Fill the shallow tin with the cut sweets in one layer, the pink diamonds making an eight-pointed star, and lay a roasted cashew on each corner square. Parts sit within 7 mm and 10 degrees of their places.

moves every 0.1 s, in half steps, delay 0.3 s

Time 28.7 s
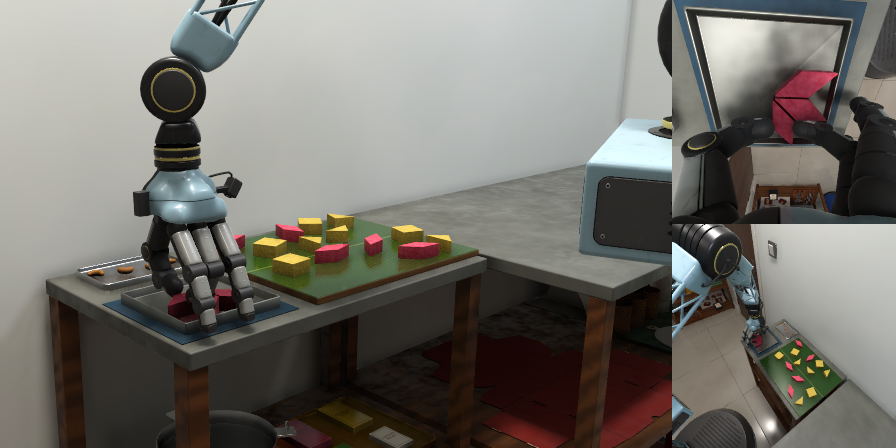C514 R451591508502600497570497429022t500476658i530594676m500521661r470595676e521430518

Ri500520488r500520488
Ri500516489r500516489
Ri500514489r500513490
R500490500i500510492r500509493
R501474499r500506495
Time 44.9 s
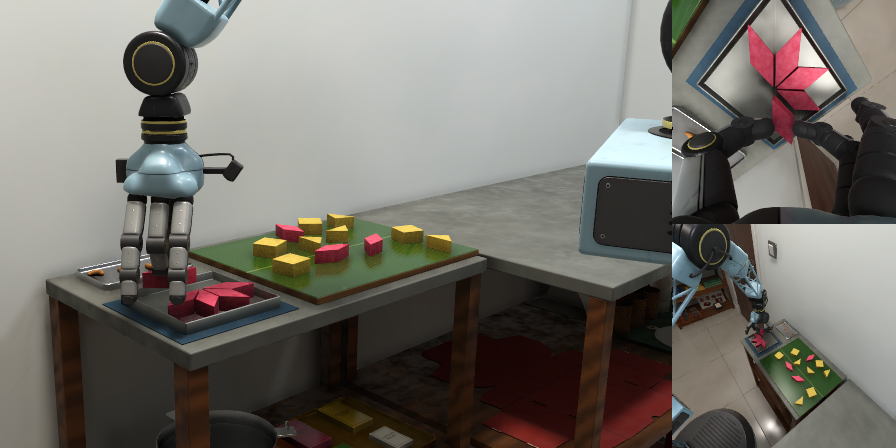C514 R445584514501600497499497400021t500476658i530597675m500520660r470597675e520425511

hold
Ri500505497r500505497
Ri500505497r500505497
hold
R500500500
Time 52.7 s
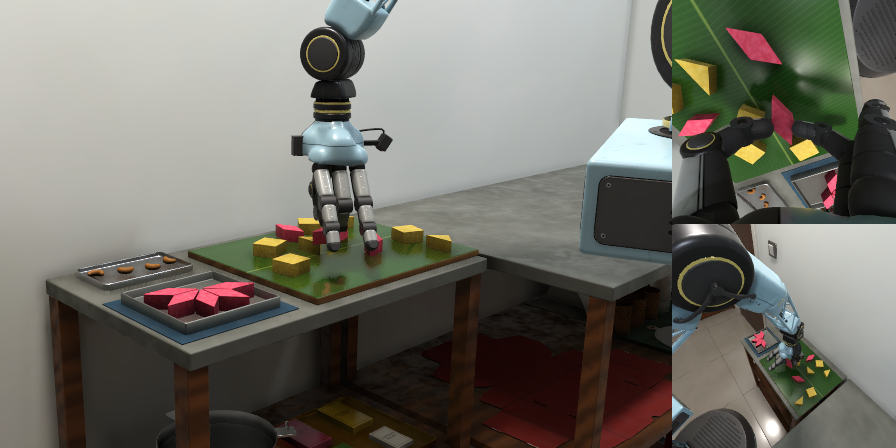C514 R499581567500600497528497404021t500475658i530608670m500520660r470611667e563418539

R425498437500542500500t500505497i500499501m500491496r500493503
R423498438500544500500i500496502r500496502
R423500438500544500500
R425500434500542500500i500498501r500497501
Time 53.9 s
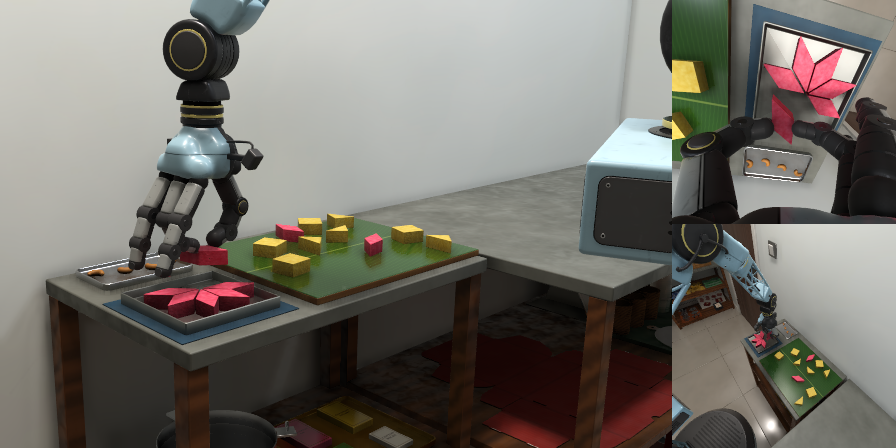C514 R452580528498600497438497421021t500475658i530601674m500520661r470594676e523420509

R499500499i500495502
R501498501500500503500
hold
hold
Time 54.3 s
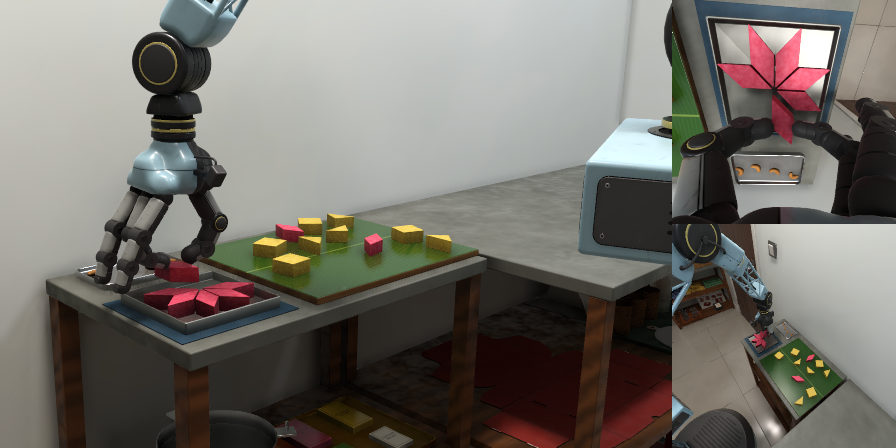C514 R446584522498600498429497430021t500475658i530601674m500520661r470594676e517424504

R500506500
R500514500
R500514500
R499510499
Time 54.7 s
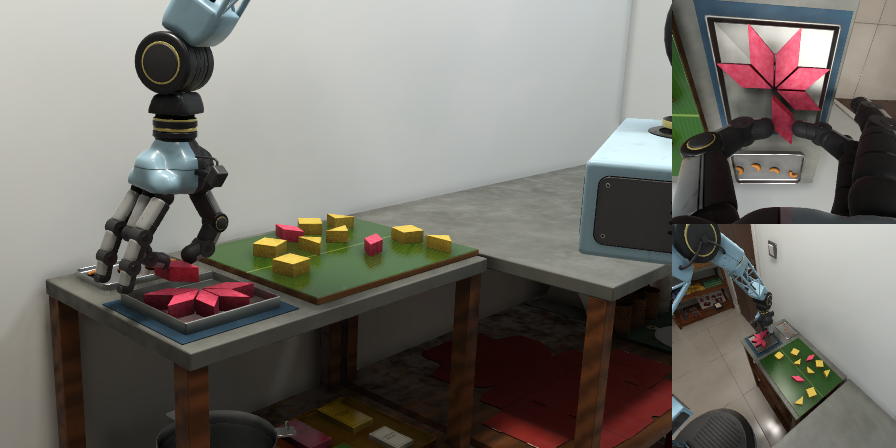C514 R446584522497600498429496430021t500475658i530595676m500520661r470594676e517423505

R499508499
R499510499
R500512500
R500514500
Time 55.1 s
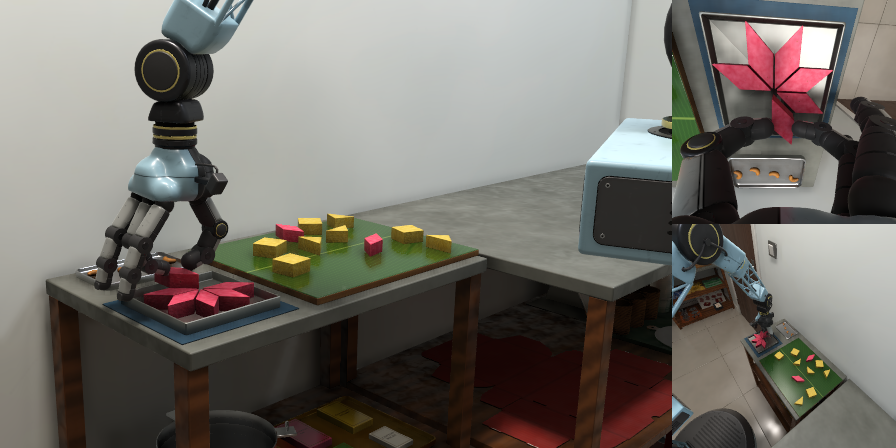C514 R446586522497600498429496430021t500475658i530595676m500520661r470594676e516425505

R499516499
R500514497
R501508499
hold
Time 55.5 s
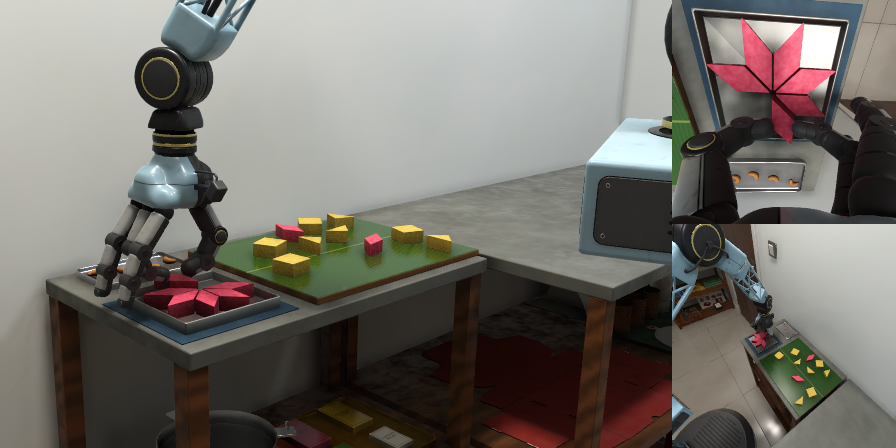C514 R445589522497600498429496430021t500475658i530595676m500520661r470594676e515427505

hold
R500500500500502500500t500503498m500496498
Rt500500501m500499500
Rt500499500m500501500
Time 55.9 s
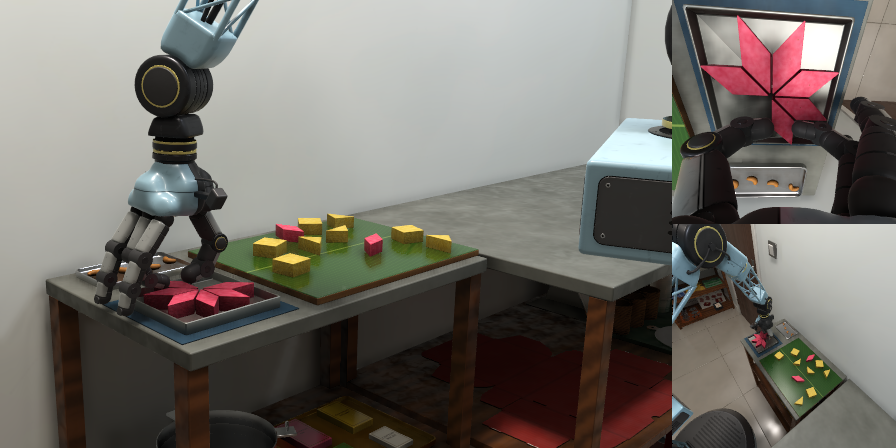C514 R446591522497600498429496430021t500475658i530595676m500520661r470594676e514428506

hold
Rt500498500m500502500
Rt500497500i500507497m500504500r500507497
Ri500518490m500505500r500516491
Ri500520488r500517491
Ri500518488r500516490
Ri500514490m500501499r500514490
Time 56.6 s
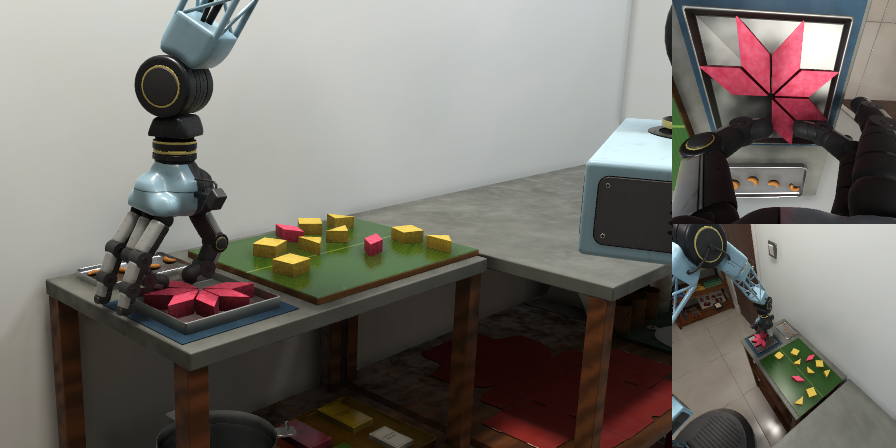C514 R445591522497600498428496430025t500474658i530596676m500522661r470595676e514428506

R500490500i500510493r500513490
R500474500i500506495
R505460507
R512456522500502500500i500502498
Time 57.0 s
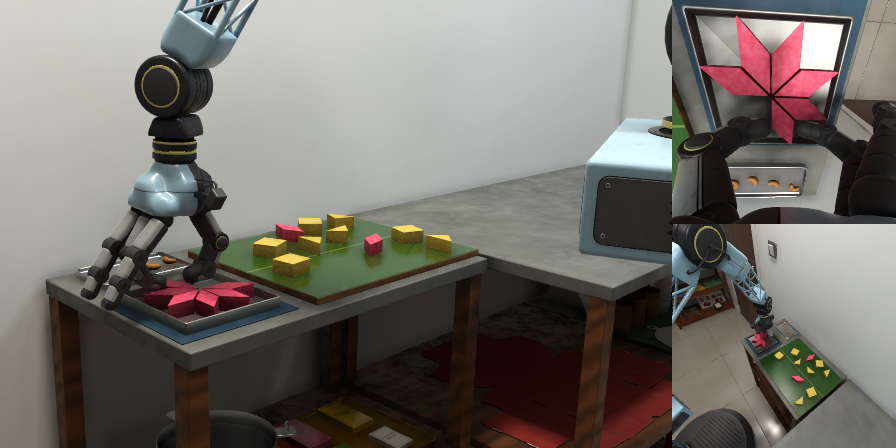C514 R445591522497600498428496430030t500472658i530618662m500525661r470615665e514428506

R522464544500508500500t500501499i500503497r500501499
R534480569499512499500
R541494586499514499500
R544498591500514500500e526502540
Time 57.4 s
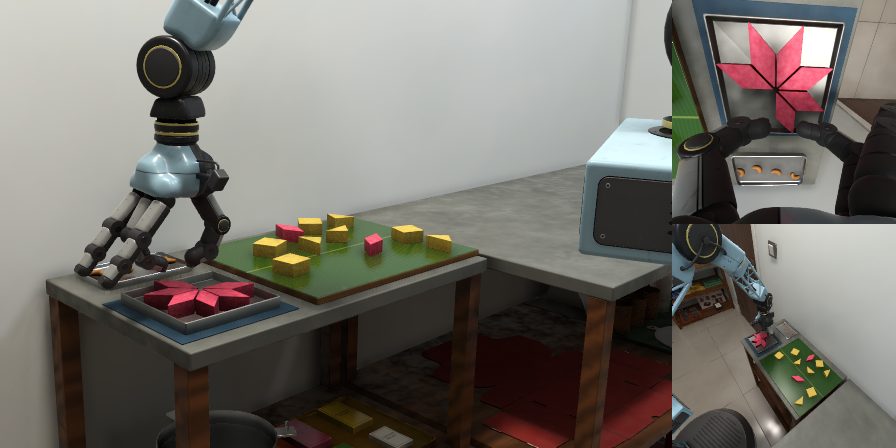C514 R446584524497600498428496431031t500472658i530622659m500526660r470624658e518423505

R544500591500514500500e526504537
R544500591500514500500i500504496
R544500594500514500500
R545500593500514500500
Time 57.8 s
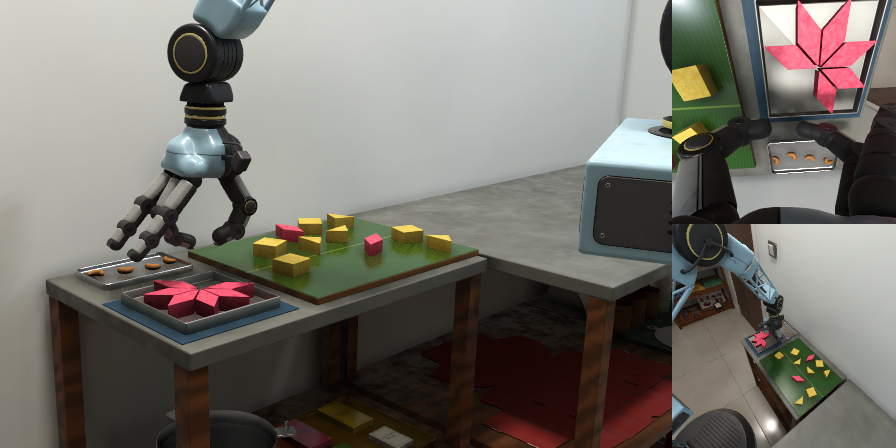C514 R455581541497600498422496438030t500472658i530622659m500526660r470625657e524422513

R544500591500514500500
R544500591501514499500
R544500591501514499500
R544500589500514500500
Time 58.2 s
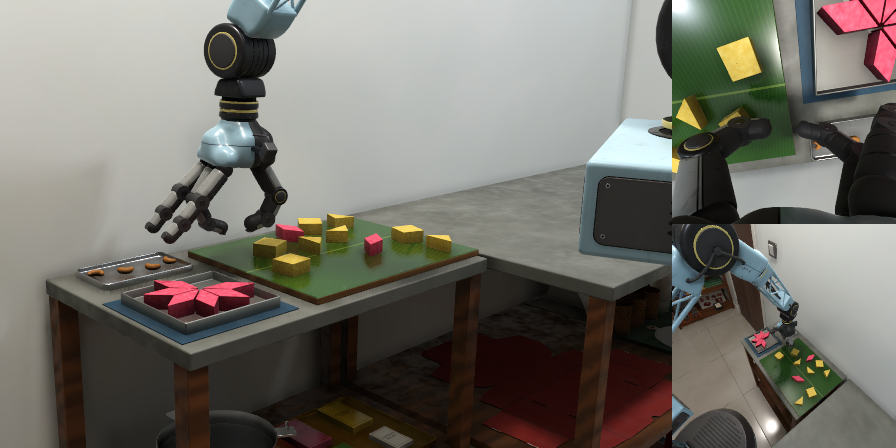C514 R464581561497600498416496447030t500473658i530622659m500526660r470625657e531424522

R544500591500512500500
R544502589500510500500
R536506576
R527516554
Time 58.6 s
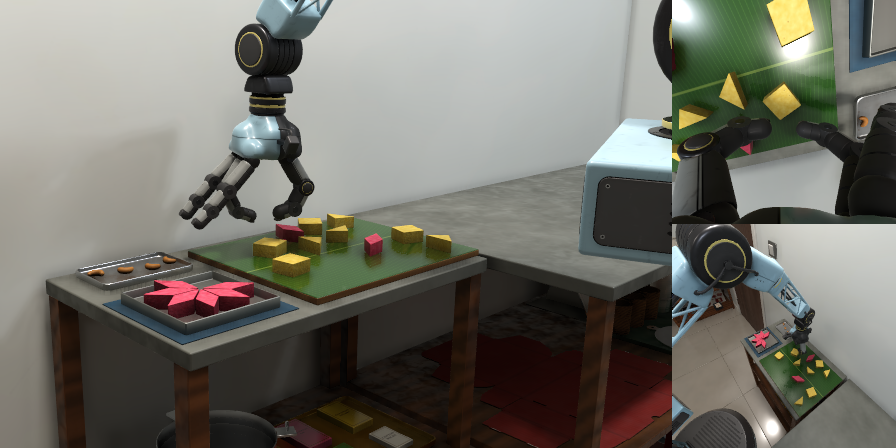C514 R474581581497600498410496456030t500473657i530622659m500526660r470625657e537427531

R514518532
R505510513
hold
hold
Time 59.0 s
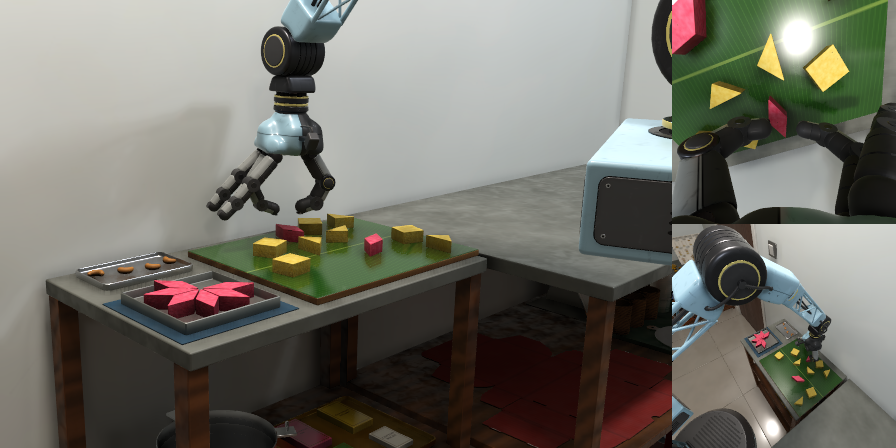C514 R482583598497600498408496460030t500473657i530622659m500526660r470625657e542432540

hold
R499512501
R497524503501500501500
R497528503
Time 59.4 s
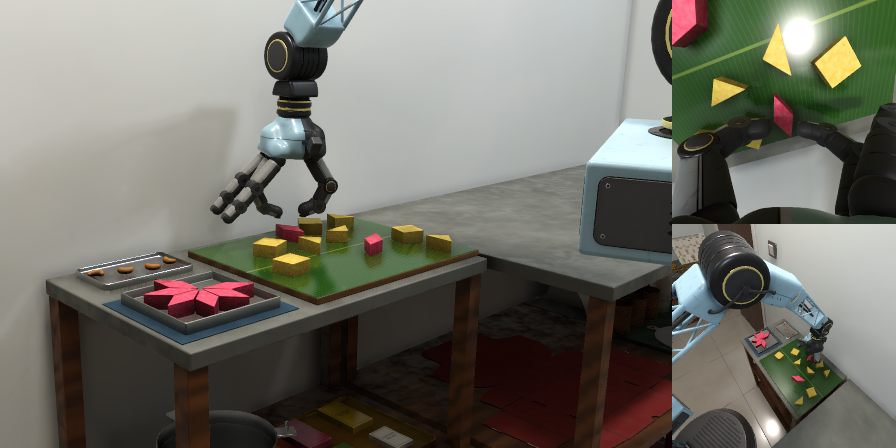C514 R482584599497600498408496460030t500473657i530622659m500526660r470625657e542434541

R499522501
R499514499
hold
hold
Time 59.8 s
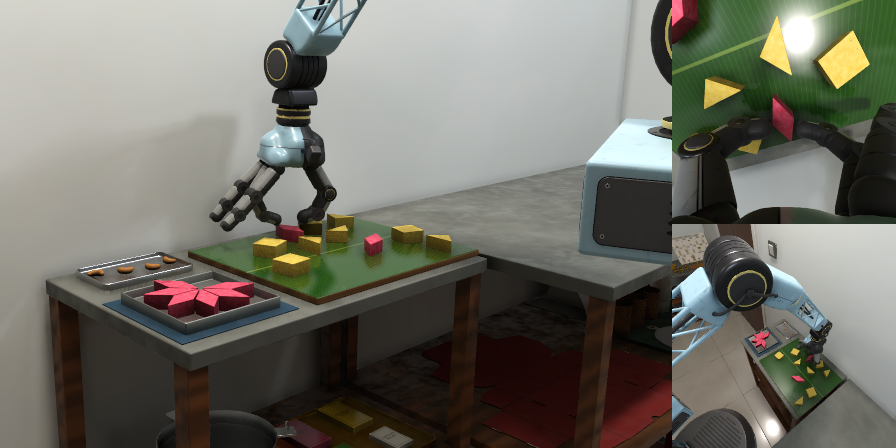C514 R482588600496600499408496460030t500473657i530622659m500526660r470625657e541436542

hold
hold
Rt500501500i500502498m500499500
Rt500505500m500495500
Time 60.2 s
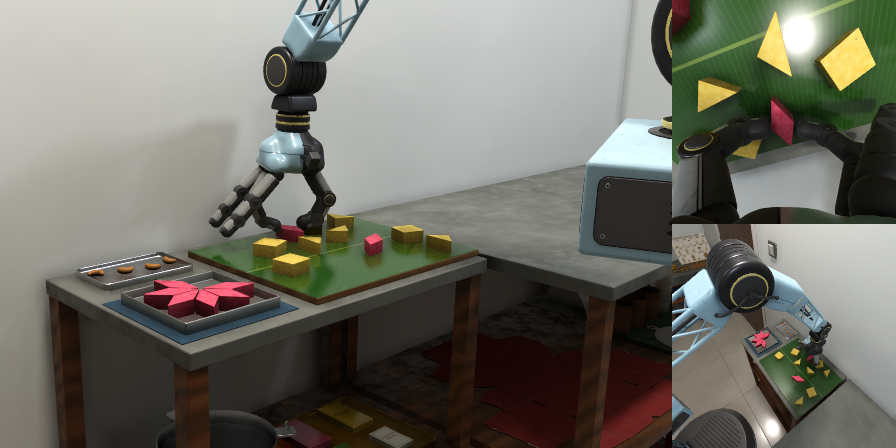C514 R482590600496600499408496460030t500473657i530622659m500526660r470625657e541437542

hold
Ri500503497m500495500
Rt500503500m500495500
Rt500499500m500498499
Rt500501499i500501499m500496498r500496504
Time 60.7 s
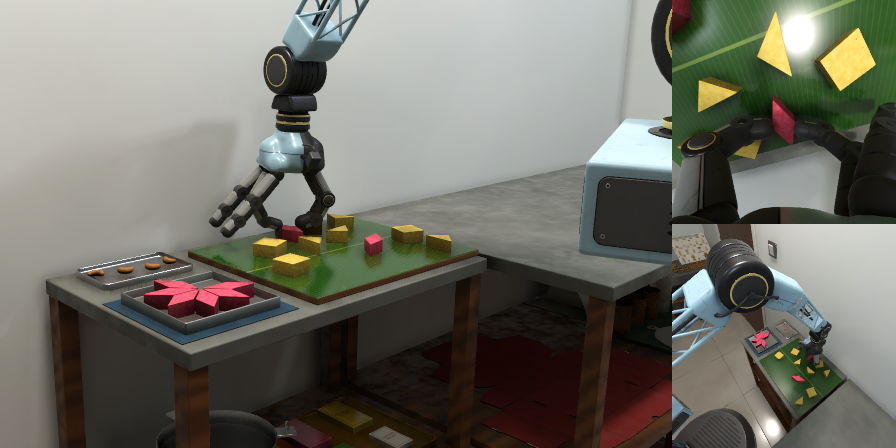C514 R482590600496600499408496460023t500476658i530621660m500522660r470625657e541437542

Rt500501498i500499501r500493506
R501500501t500503498i500497502m500495498r500493506
R501492501t500504498i500496503m500494498r500493505
R500482500i500495504r500492506
R499468499t500505498i500492506m500493497r500492506
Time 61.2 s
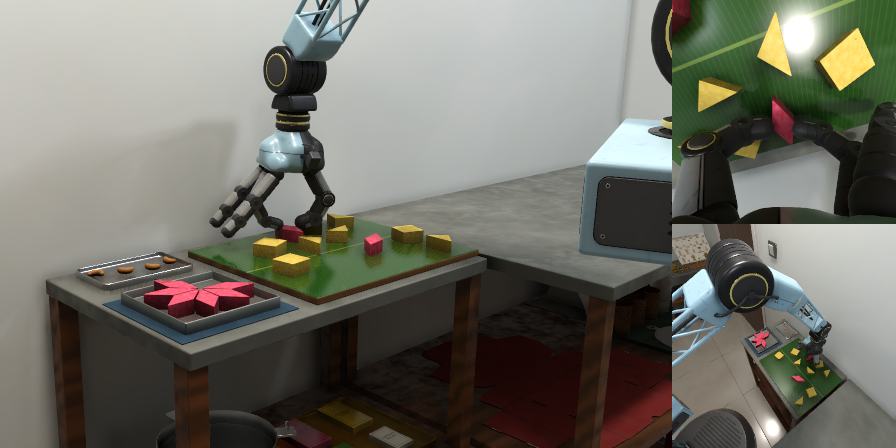C514 R482590600496600499408496460022t500476658i530619662m500521660r470622659e541437542

R498460496i500492506m500492497r500492505
R495458482i500495504r500492505
R487464464i500497502r500492505
R474478439500504500500m500492496r500492505
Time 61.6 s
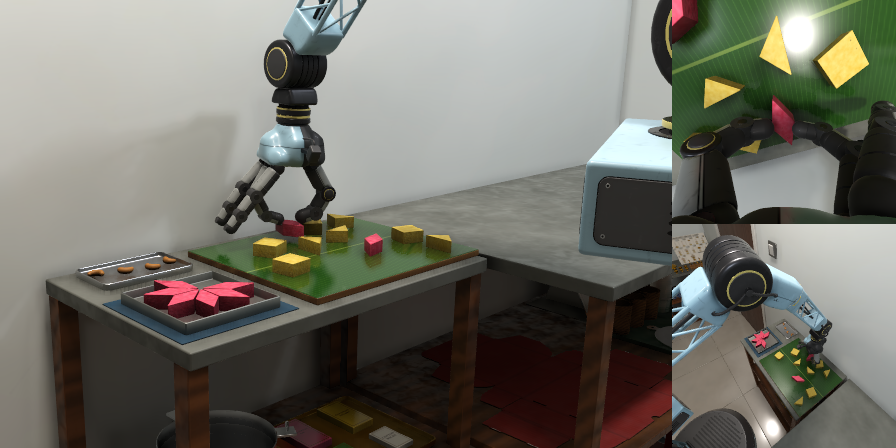C514 R482586600496600499408496460022t500476658i530614666m500520660r470613666e542435541

R464492418499508499500
R459500406499512499500
R457500401500516500500
R459500403500518500500
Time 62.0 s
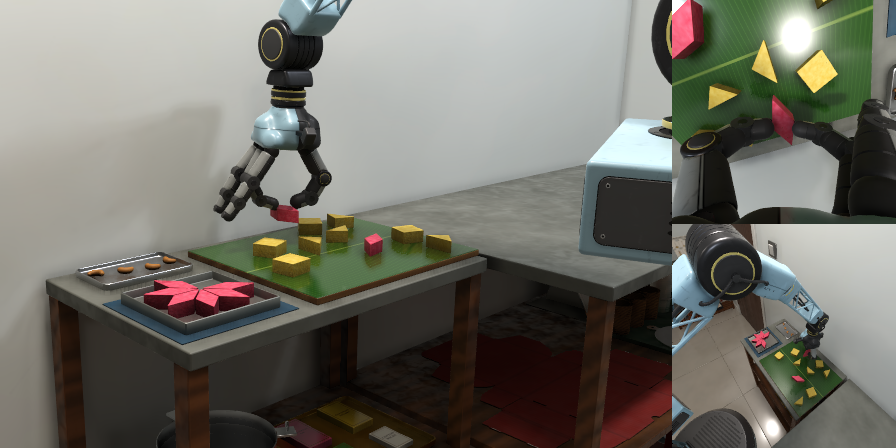C514 R479579592496600499408496461021t500476658i530607671m500520660r470604672e541428536

R456498403500518500500
R457500402499518499500
R459498403499518499500
R459498403500518500500e457486428
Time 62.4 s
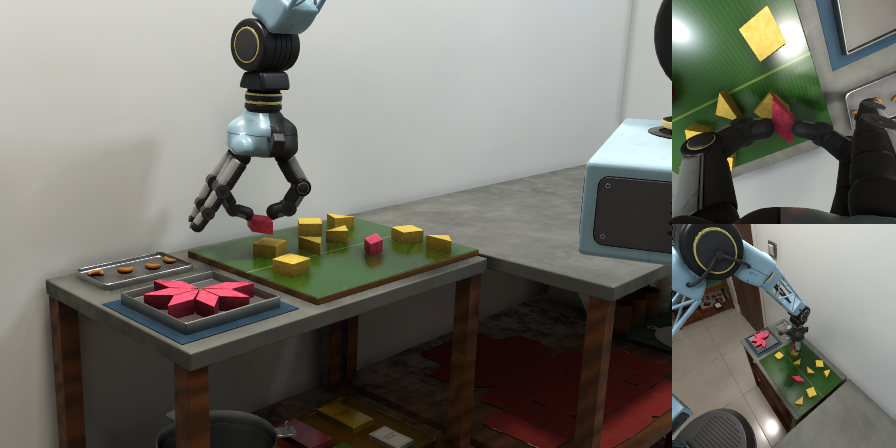C514 R470579571496600499404496472021t500476658i530605672m500520660r470600674e533423524

R459502403500520500500e457490428
R459508403499520499500
R462514411500516500500
R470520432500512500500
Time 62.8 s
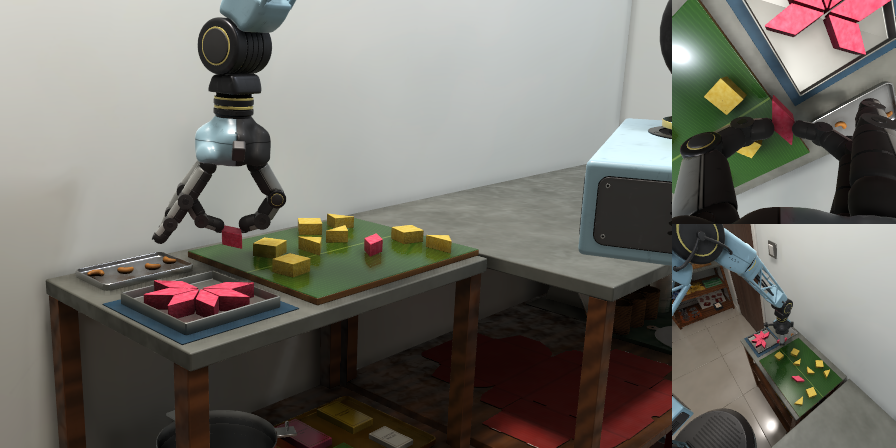C514 R461579550496600500401496486021t500476658i530605672m500520660r470600675e525419510

R481522453500508500500
R490514478500504500500
hold
hold
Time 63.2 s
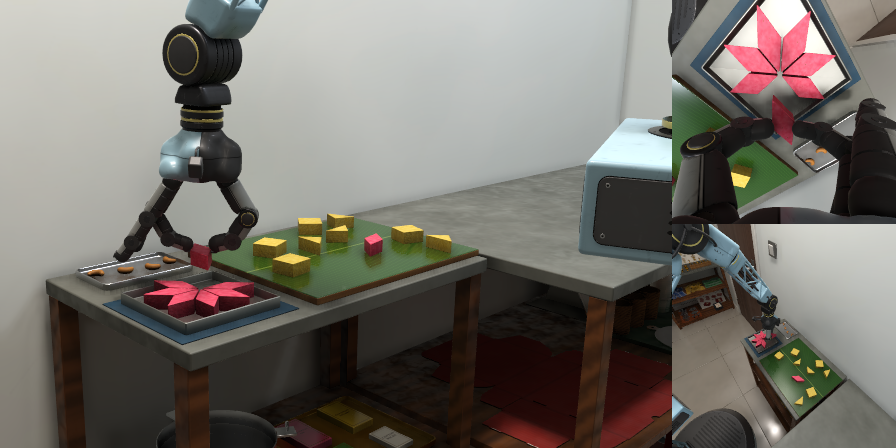C514 R453582531497600500400497498021t500476658i530605672m500520660r470600675e517420498

hold
Ri500502499r500503498
Rr500506497
R500500500
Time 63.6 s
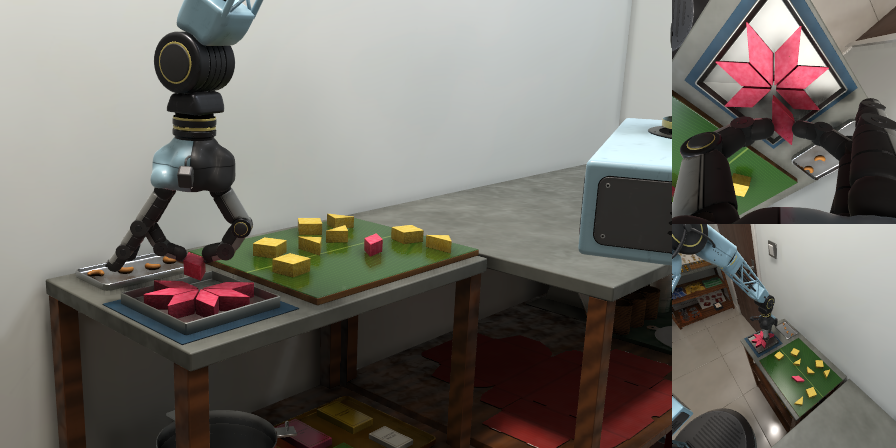C514 R451584528497600500400497500021t500476658i530605672m500520660r470600675e515421496

Ri500502499r500506497
Ri500502499r500505497
Ri500502499r500503498
Ri500502499r500502499
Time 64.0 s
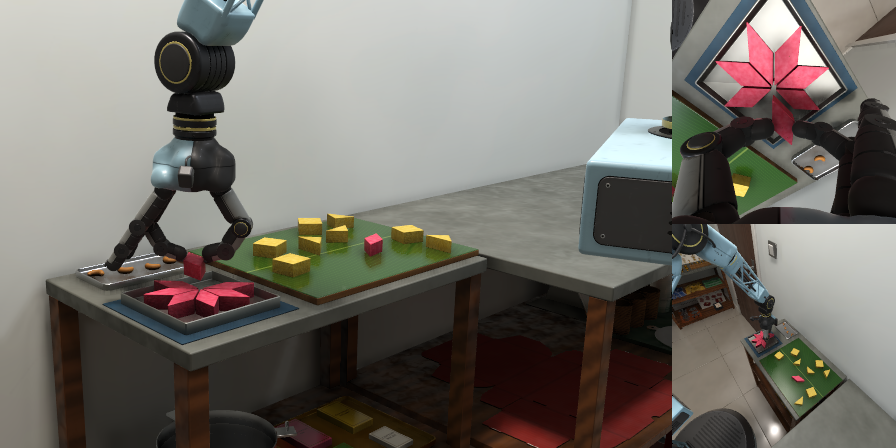C514 R451584528497600500400497500021t500476658i530607671m500520660r470606672e515421496

Rr500502499
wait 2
R500506500
R501512499
R501514499
R501510499
R500508497
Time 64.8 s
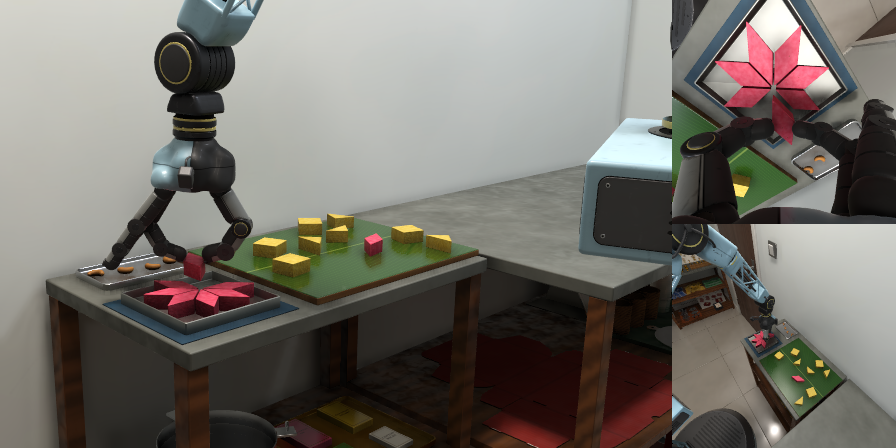C514 R451584528497600500400497500021t500476658i530609669m500520660r470611668e514421496

R500510497
R500512500
R500514500
R500516500
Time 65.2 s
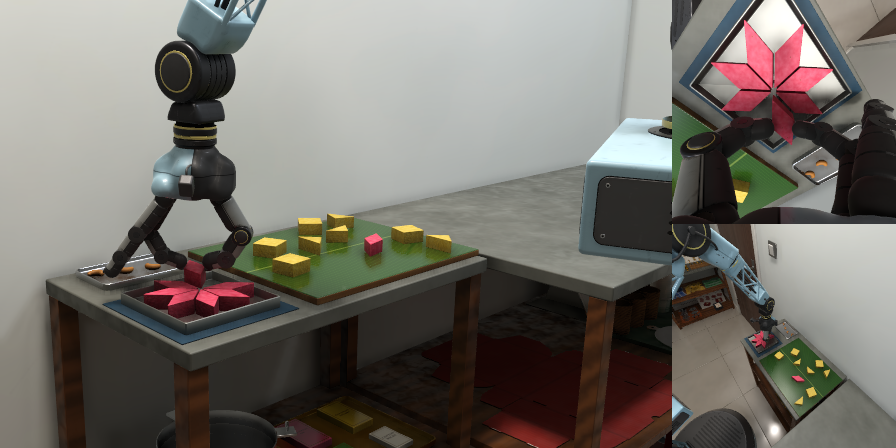C514 R451587528497600500400497500021t500476658i530609669m500520660r470611668e513423496

R499514499
R499508499
hold
hold
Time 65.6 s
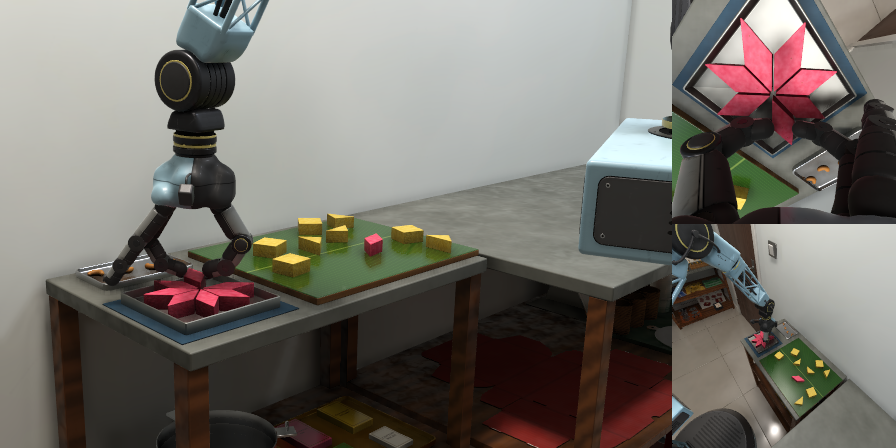C514 R451590528497600500400497500021t500476658i530609669m500520660r470611668e512425497

Rt500504498i500501499m500494497r500501499
Rt500501499m500498499
Rt500499500i500501500m500501500r500501500
hold
Rt500498500i500499501m500502500r500499501
Rt500497500i500503498m500504500r500503498
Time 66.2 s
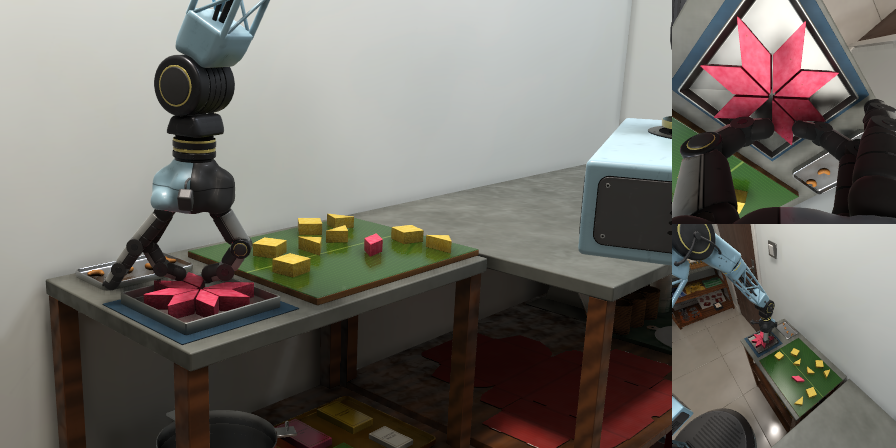C514 R451591527497600500400497500022t500476658i530610669m500520660r470611668e511426497

Ri500509493m500504500r500506496
Ri500510492r500510492
Ri500509493r500509492
Ri500509492r500508493
R500496500i500509492
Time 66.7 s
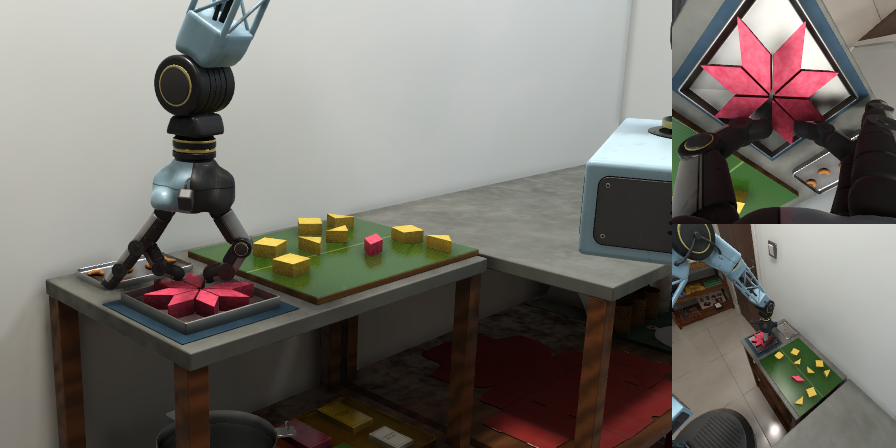C514 R451591527497600500400497500027t500473658i530612667m500524660r470613666e511425497

R500482500i500505496r500503497
R501466501i500505496
R515456511500504500500i500505496r500501499
R531458523500508500500i500502498
